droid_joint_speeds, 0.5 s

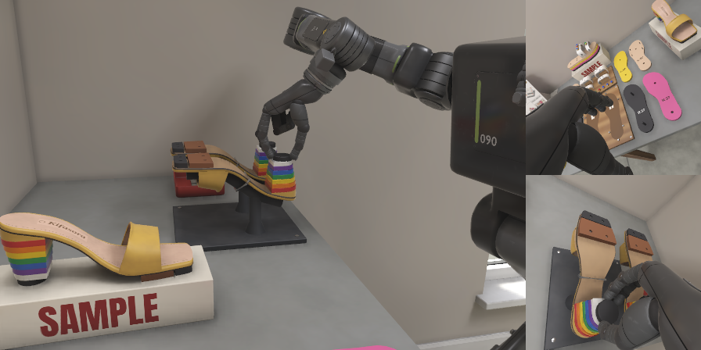R joints 125 50 -105 135 74 -101 119, 404 -216 165, 2 0 -100, 79 -61 1, 28, tips 15 24 124, 24 67 126, 6 68 125, -10 42 56, -22 42 51. L joints 119 70 -57 133 100 -107 63, 325 265 315, 0 0 -100, -100 0 0, 96, tips 15 12 123, 21 -106 124, 4 -106 125, -13 -107 122, -28 -104 102. Torso joints 215. Base. Camera 708 535 343, -32 -91 -27, -94 33 1

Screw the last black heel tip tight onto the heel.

[0.28, -0.03, -0.31, 0.03, 0.03, 0.26, -0.05, 0.64, -0.004, -0.025, 0.004, 0.003, 0.020, 0.003, 0.000, 0.018, 0.005, 0.000, -0.002, 0.002, -0.001, -0.002, 0.003, 0.00, 0.00, 0.00, 0.00, 0.00, 0.00, 0.00, 0.00, 0.000, 0.000, 0.000, 0.000, 0.000, 0.000, 0.000, 0.000, 0.000, 0.000, 0.000, 0.000, 0.000, 0.000, 0.000, 0.000, 0.000, 0.000, 0.000]
